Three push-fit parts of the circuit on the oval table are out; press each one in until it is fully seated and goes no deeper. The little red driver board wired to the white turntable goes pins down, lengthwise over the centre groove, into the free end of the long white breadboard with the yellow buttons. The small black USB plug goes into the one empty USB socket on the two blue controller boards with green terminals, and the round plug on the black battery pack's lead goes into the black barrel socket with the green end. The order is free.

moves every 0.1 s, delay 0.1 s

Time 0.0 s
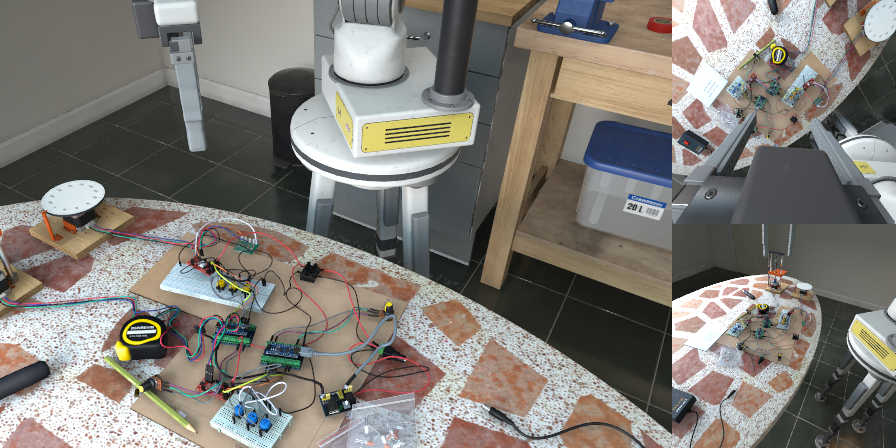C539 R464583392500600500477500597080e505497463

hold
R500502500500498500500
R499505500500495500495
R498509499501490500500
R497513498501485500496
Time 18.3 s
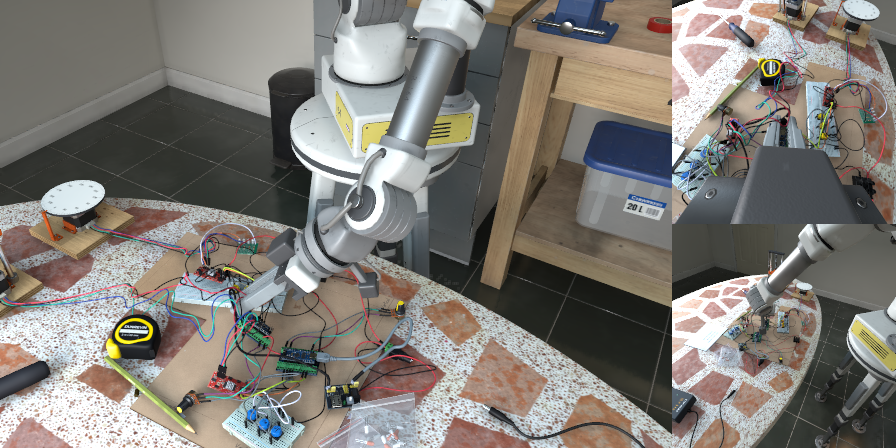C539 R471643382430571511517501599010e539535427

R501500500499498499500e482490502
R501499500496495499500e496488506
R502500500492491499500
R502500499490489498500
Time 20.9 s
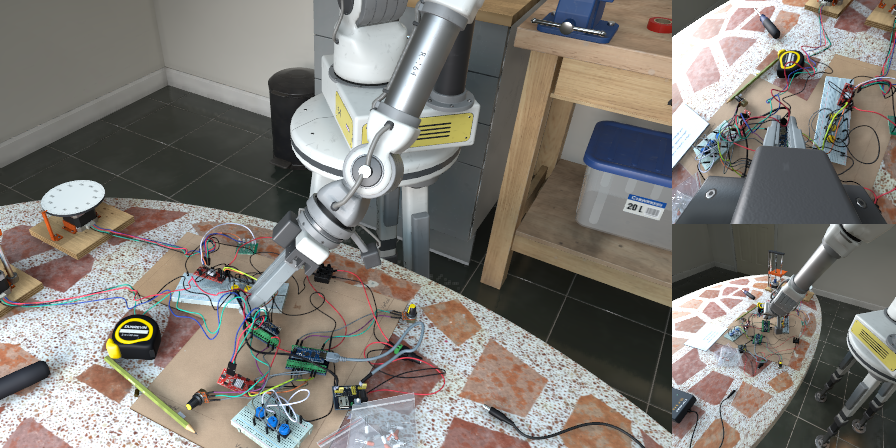C539 R473645382435573480493521598010e546528433

R500500500e481492499
Re478491499
R500499500500500501500e481493500
R502496500500500503500e494497501
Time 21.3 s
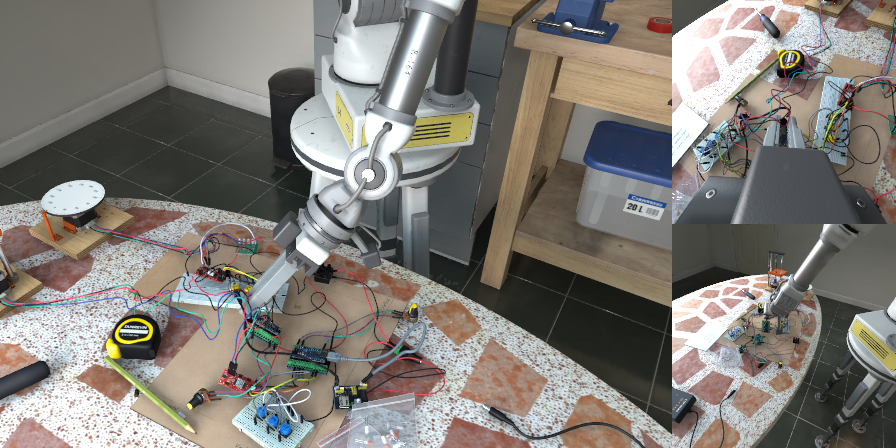C539 R473645381435573480493521598010e538525432

R504495500500500505500e507501501
R506495500500500507500e515505500
R506496500500500508500e518507500
R507496500500500509500e518509500
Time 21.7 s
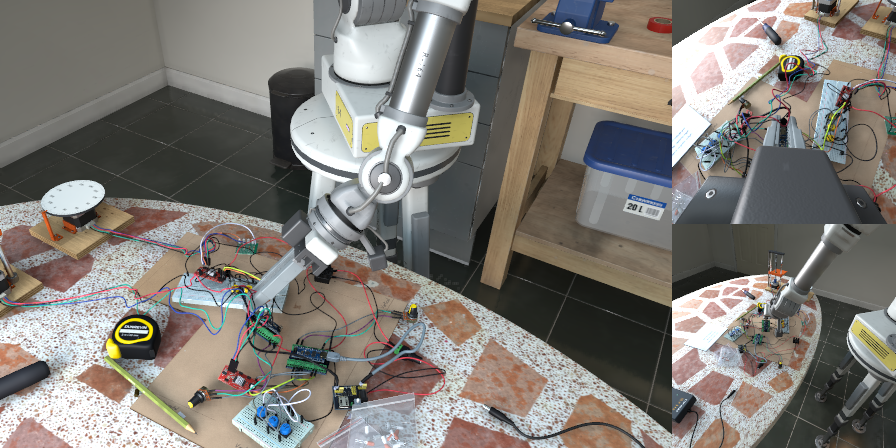C539 R474643382430568480492520598010e540526432

R507496500499500508500e516509500
R506497500499500507500e511507499
R505498500500500505500e504505498
R503499500500500503500e502503499
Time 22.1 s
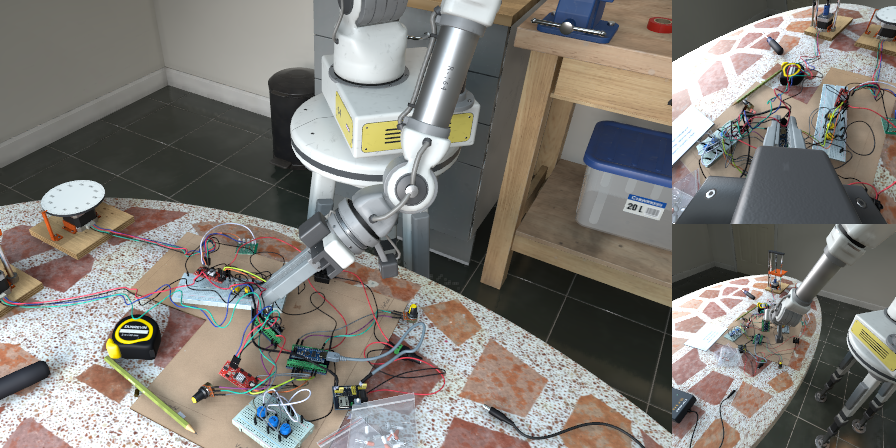C539 R477642382423560479490520597010e546529432

Re501501500
hold
hold
hold
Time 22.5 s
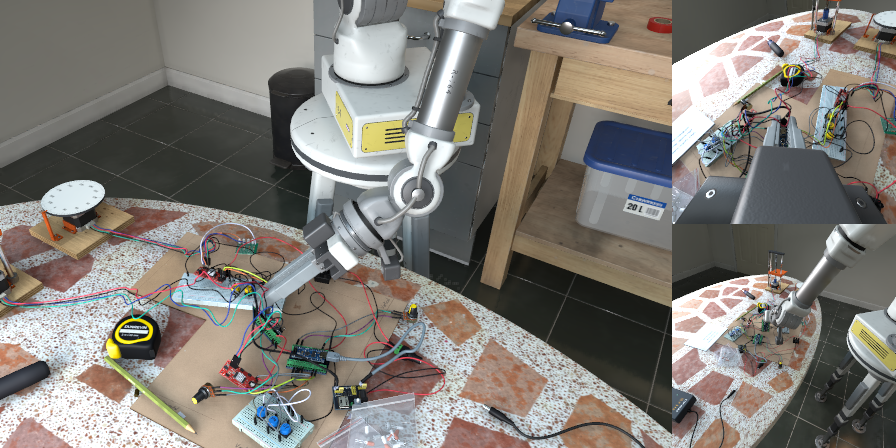C539 R477642382422559479489520597010e547530432

hold
Re494498499
R500501501e481495497
Re472492496
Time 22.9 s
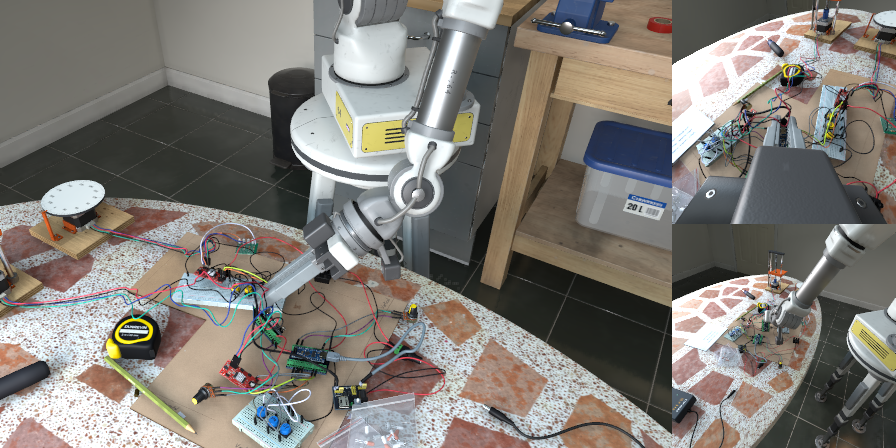C539 R477642382422559479489520597010e546530432

R500500500e466492495
Re465493496
Re464496496
Re465498497
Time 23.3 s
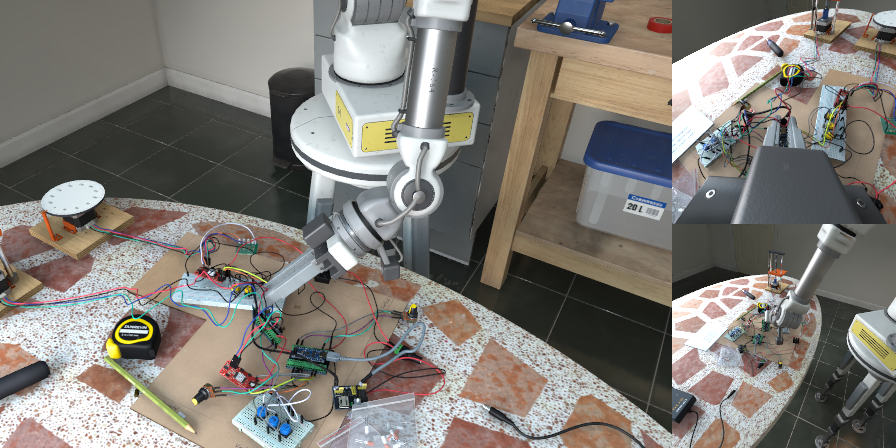C539 R477642382422559479489520597010e530526430

Re464499497
Re465501498
Re474503498
R501502500500499500500
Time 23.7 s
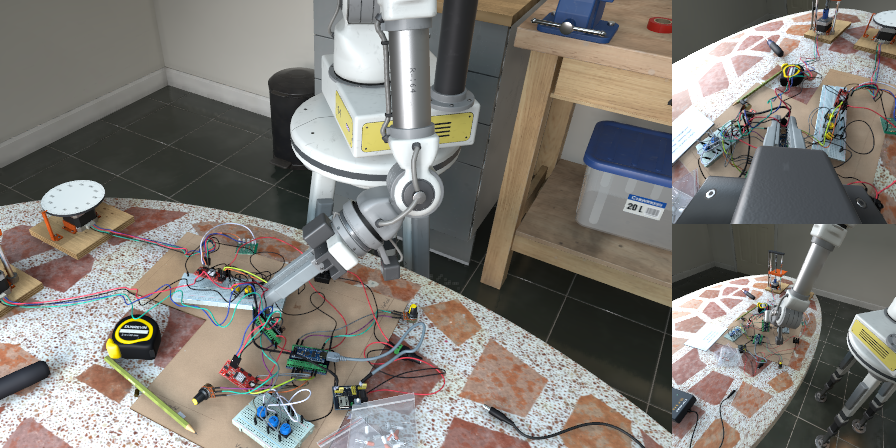C539 R477642382422559479489520597010e519526429

R502508504502498501500e471510495
R502508505501498501500e436521496
R501501502497498500500e417526502
R502498499496498499500e429528505
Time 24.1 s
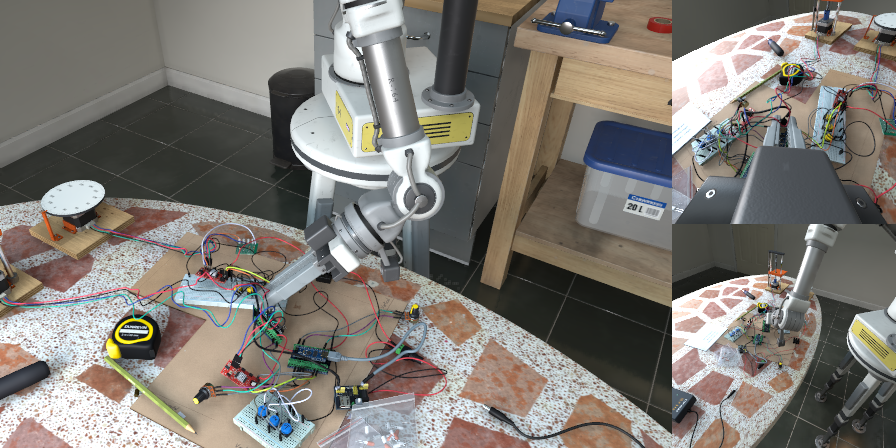C539 R478643383421558478487519597010e505530427

R501499499497498499500e452524505
R501501500498499500500e474518502
R501502500e488511500
R501502500e498506498
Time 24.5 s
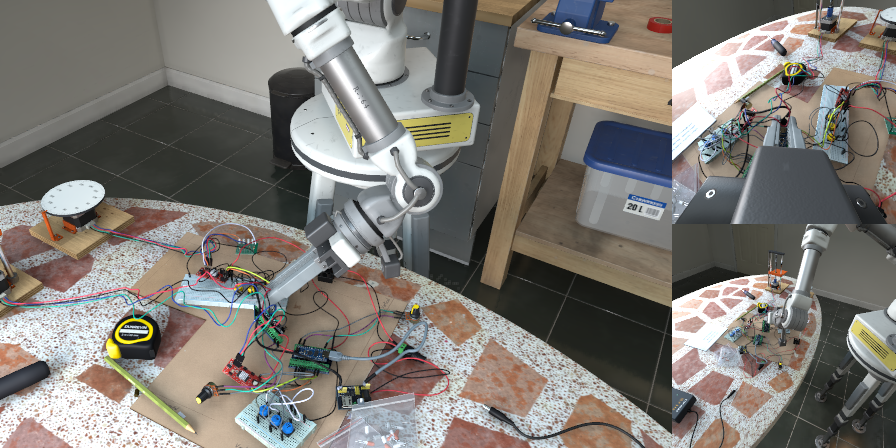C539 R478643382422557474485523596010e483540429

R501503500e501503498
Re500503499
hold
hold
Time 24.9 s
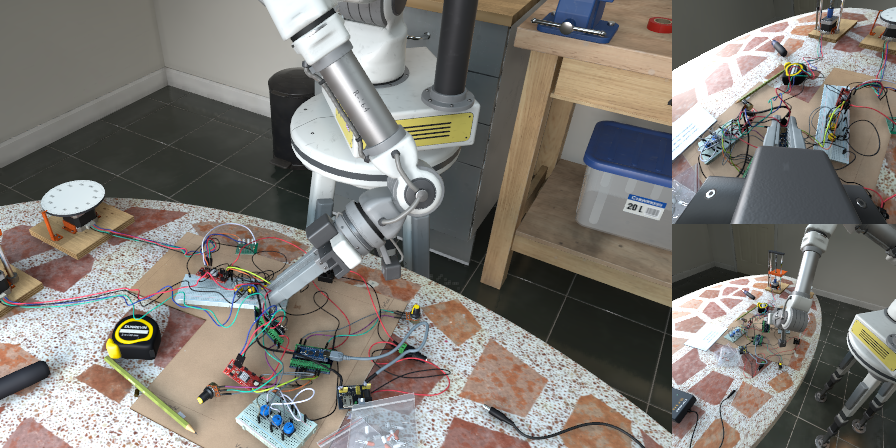C539 R478643382422557474485524596010e483541429

hold
R501504501
R501505501
R501506501
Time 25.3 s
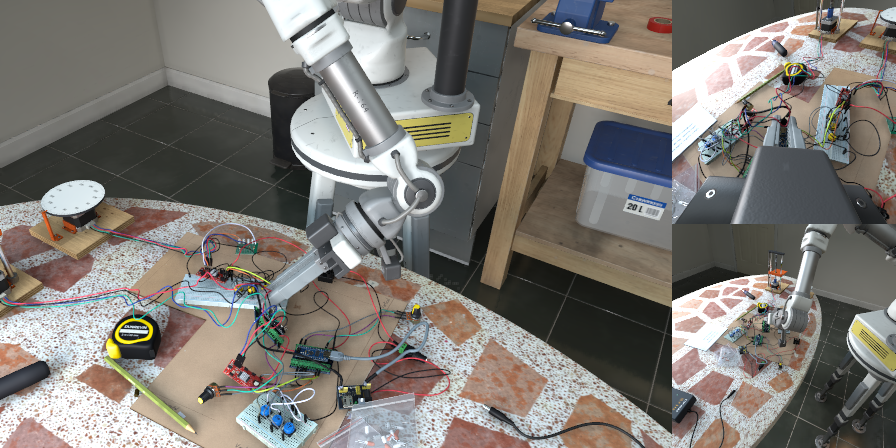C539 R478643382422557474485524596010e483541429

R502507501
hold
hold
hold
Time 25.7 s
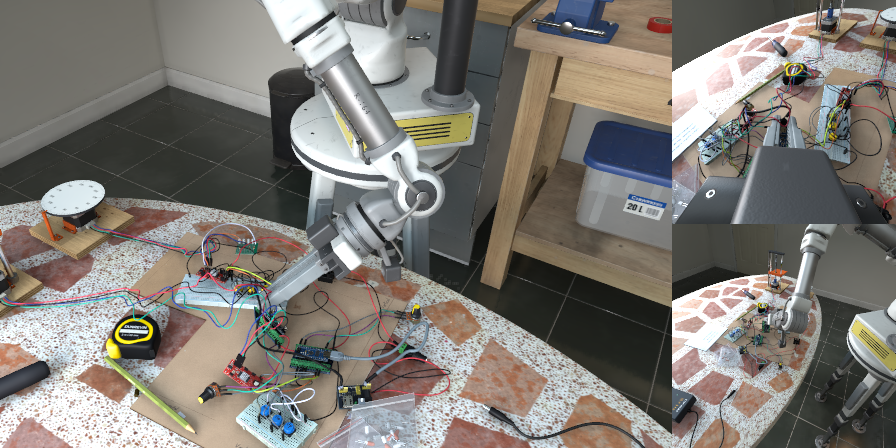C539 R478643382421556474485524596010e483542428

R502507502
hold
R502508502
R502508502e497507498
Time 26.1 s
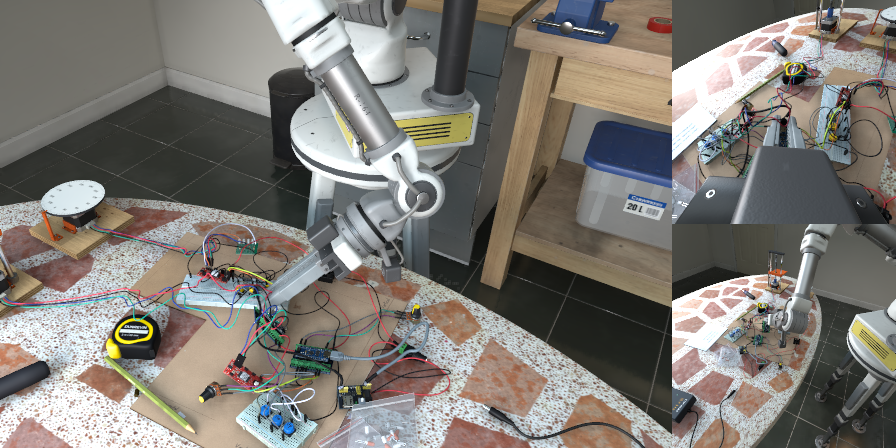C539 R478644382421556474485524596010e483542428

Re496506499
hold
hold
hold
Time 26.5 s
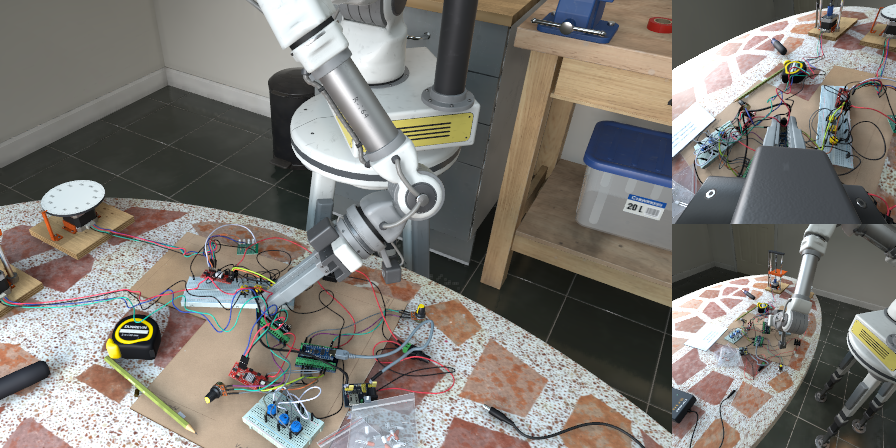C539 R478645383422557474485524596010e482543428

hold
hold
hold
hold
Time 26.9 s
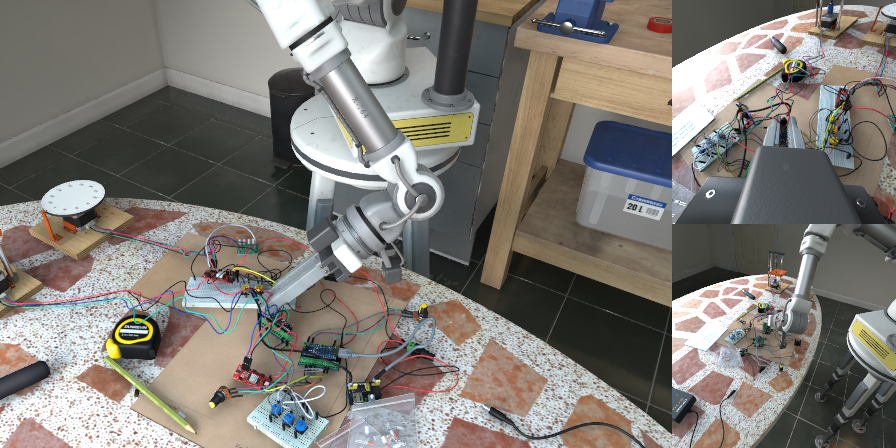C539 R478645383422557474485524596010e482543428

hold
hold
R499501501502501497500
R496500501502502493500
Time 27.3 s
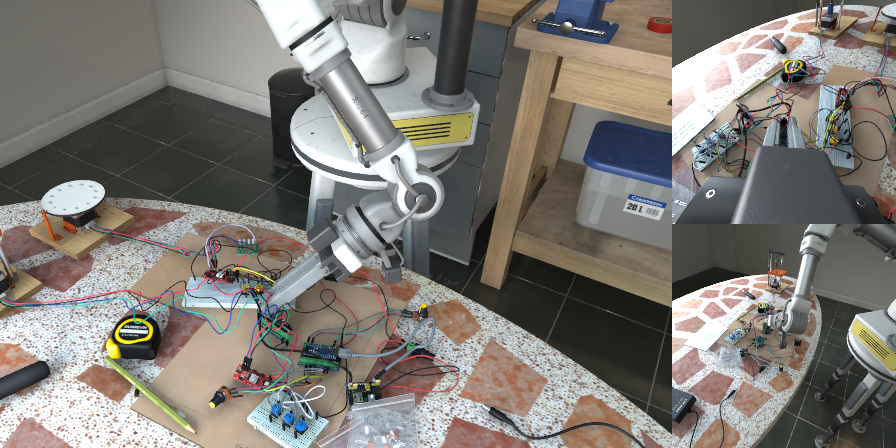C539 R478645383423558475486523596010e481543428

R493500501502502491500
R492501501502502490500
R491503500503503488500
R489504500503504487500
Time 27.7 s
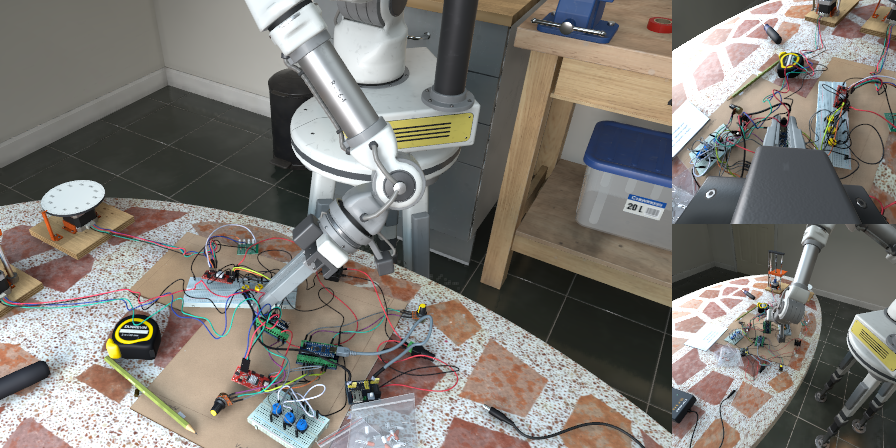C539 R476646383430568478491522597010e477540432

R489505501504504486500
R489506501504504486500
R489506501504504485500
R488506501503504485500
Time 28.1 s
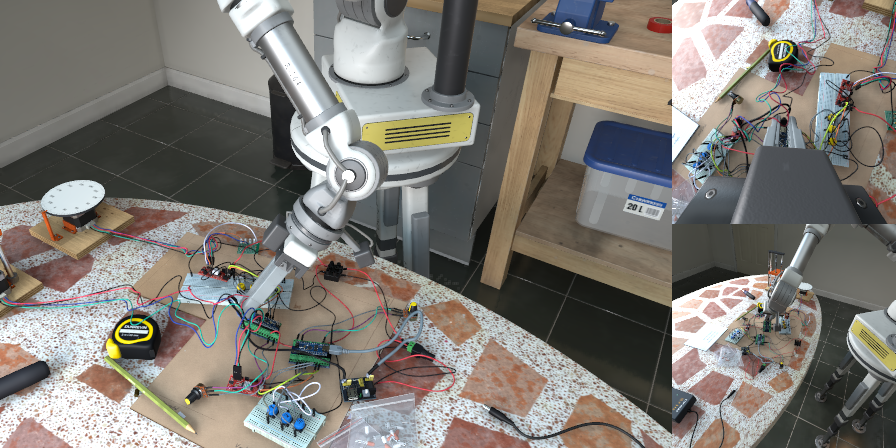C539 R471648383445583487502516599010e466538441

R488506501503504485500
R488507501503503485500e476509518
R488507501503503486500e476513517
R488507501503504486500e479513516
